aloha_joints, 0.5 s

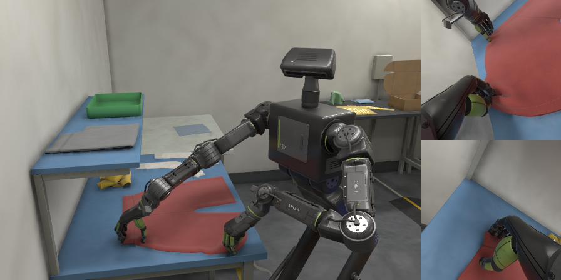R joints 65 4 -60 39 17 -73 72, 692 -145 836, 1 -2 -100, 81 -59 2, 58, tips 14 8 124, 21 80 125, 4 81 125, -13 81 122, -27 82 109. L joints 48 42 -75 124 25 -74 59, 406 83 836, 0 0 -100, -93 36 -1, 0, tips 14 -58 116, 26 -59 125, 3 -54 123, -12 -53 122, -28 -55 109. Torso joints 422. Base. Camera 1010 967 1574, -48 -82 -31, -86 51 -1
[0.841, 0.730, -1.313, 2.168, 0.444, -1.289, 1.030, 0.00, 0.014, -0.058, 0.116, 0.026, -0.059, 0.125, 0.003, -0.054, 0.123, -0.012, -0.053, 0.122, -0.028, -0.055, 0.109, 1.141, 0.070, -1.051, 0.687, 0.300, -1.277, 1.259, 0.60, 0.014, 0.008, 0.124, 0.021, 0.080, 0.125, 0.004, 0.081, 0.125, -0.013, 0.081, 0.122, -0.027, 0.082, 0.109, 0.422, 0.000, 0.000, 0.000]

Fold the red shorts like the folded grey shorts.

[0.841, 0.729, -1.314, 2.164, 0.444, -1.288, 1.029, 0.00, 0.020, -0.078, 0.103, 0.019, -0.036, 0.114, 0.004, -0.047, 0.120, -0.012, -0.053, 0.122, -0.028, -0.055, 0.109, 1.128, 0.077, -1.053, 0.720, 0.294, -1.295, 1.272, 0.41, 0.015, 0.018, 0.124, 0.021, 0.072, 0.126, 0.004, 0.072, 0.125, -0.013, 0.072, 0.122, -0.027, 0.073, 0.109, 0.422, 0.000, 0.000, 0.000]
